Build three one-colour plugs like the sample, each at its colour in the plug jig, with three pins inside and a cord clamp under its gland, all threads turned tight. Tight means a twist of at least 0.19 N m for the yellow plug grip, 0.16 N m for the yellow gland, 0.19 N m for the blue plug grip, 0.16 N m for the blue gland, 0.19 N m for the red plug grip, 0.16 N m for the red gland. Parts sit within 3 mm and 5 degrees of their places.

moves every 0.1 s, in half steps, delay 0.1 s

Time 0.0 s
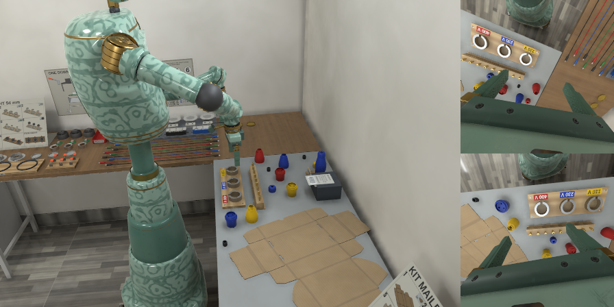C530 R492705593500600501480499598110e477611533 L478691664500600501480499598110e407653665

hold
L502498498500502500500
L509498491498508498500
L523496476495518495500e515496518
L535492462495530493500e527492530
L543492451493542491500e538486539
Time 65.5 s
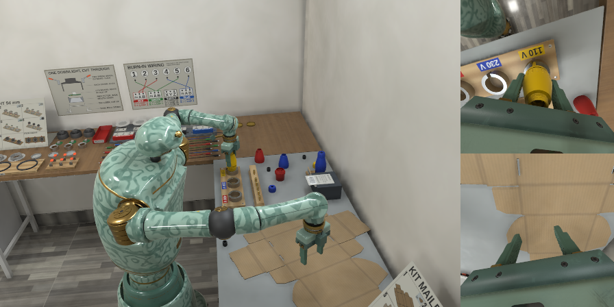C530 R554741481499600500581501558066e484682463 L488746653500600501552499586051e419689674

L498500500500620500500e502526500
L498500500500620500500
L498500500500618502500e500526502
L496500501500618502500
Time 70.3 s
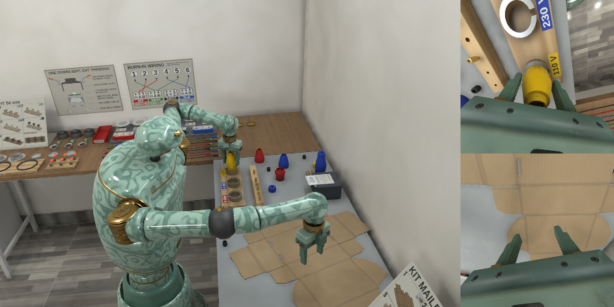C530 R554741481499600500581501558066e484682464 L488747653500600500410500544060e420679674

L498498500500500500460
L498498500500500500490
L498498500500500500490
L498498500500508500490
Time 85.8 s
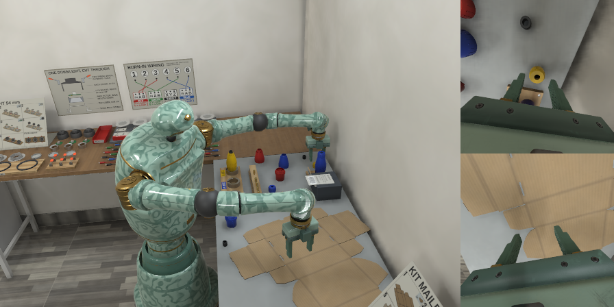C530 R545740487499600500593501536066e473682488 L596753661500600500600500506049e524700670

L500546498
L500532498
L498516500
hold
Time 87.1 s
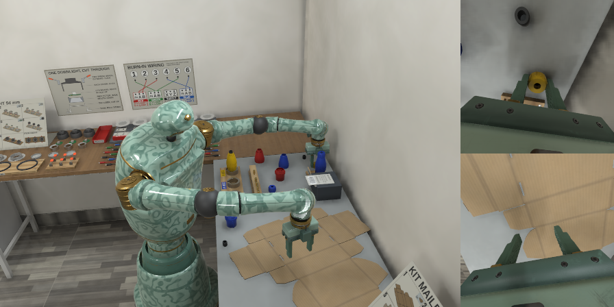C530 R545740487499600500593501536066e473682488 L595762661500600500600500506034e524703669

L500444500
L498416500
L498400500
L498412500
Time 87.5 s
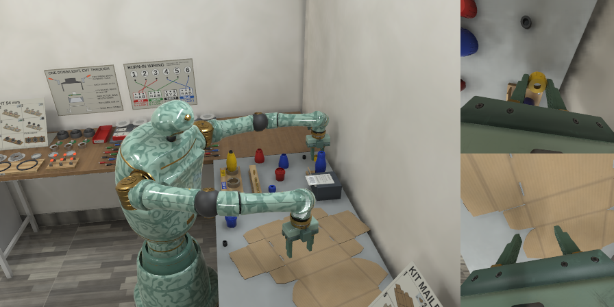C530 R545740487499600500593501536066e473682488 L596749661500600500600500506034e524700670

L500434500
L500464498
hold
L498498500
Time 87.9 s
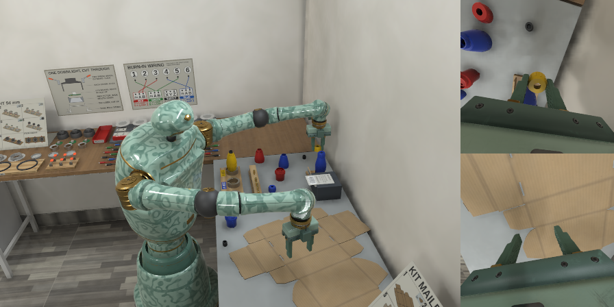C530 R545740487499600500593501536066e473682488 L596737661500600500600500506034e525694669

hold
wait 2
B496499502
B485496508
B471492516
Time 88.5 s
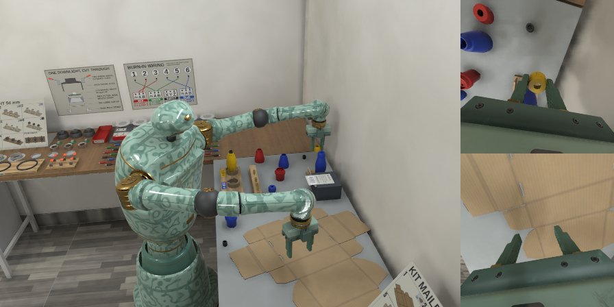C530 R545741488499600500593501536066e472682489 L595738662499600500600501506034e524694670

B458487524
B449482531
B447478534
B450483527
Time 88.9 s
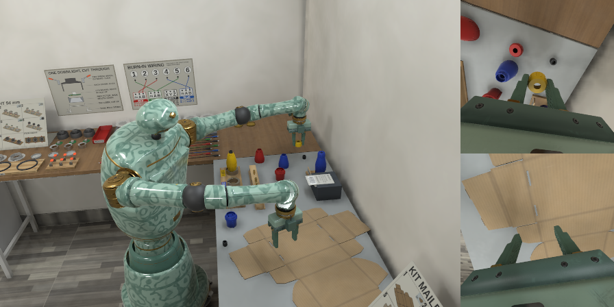C530 R533740502499600500590501543066e462682496 L570737679500600500599500514034e503694680

B459489521
B473494513
hold
hold
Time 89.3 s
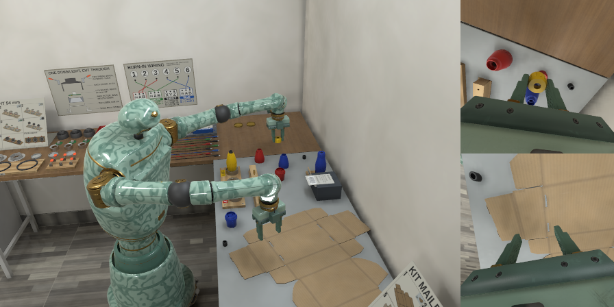C530 R521740511500600500588500548066e450682502 L549737690500600500598500519034e479694688

hold
hold
hold
hold
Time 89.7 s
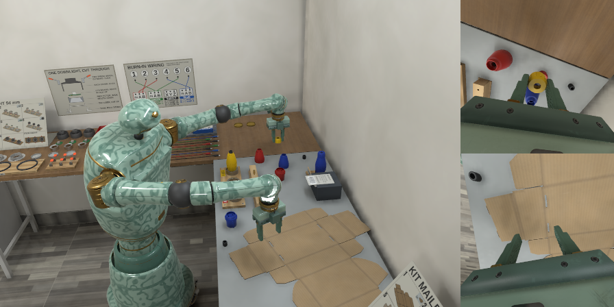C530 R522740510499600500588501548066e450682502 L549737689500600500598500519034e478694688

hold
hold
hold
L478492487500488500500
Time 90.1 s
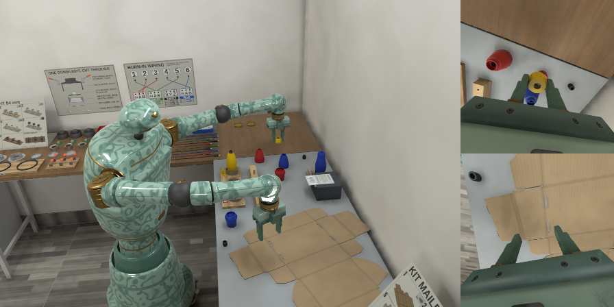C530 R522740510499600500588501548066e450682502 L550737689500600500598500519034e478694688

L454484475500472500500
L436480467500450500500
L429478462498432502500
L427478459498422502500
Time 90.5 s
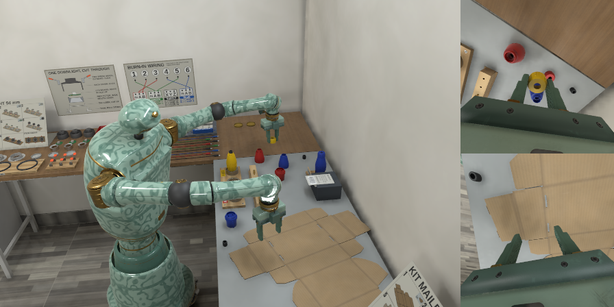C530 R522740510499600500588501548066e450682502 L540734684501600501590499543034e472694696

L425478459498418502500
L425478461498418502500
L427476461498418502500
L427476461498418502500
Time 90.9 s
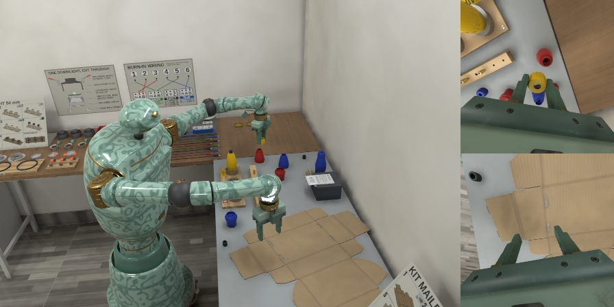C530 R522740510499600500588501548066e450682502 L525730675501600501551499586034e462691704

L427476461498418502500
L425478461500418502500
L427478459500420502500
L427478459498418502500
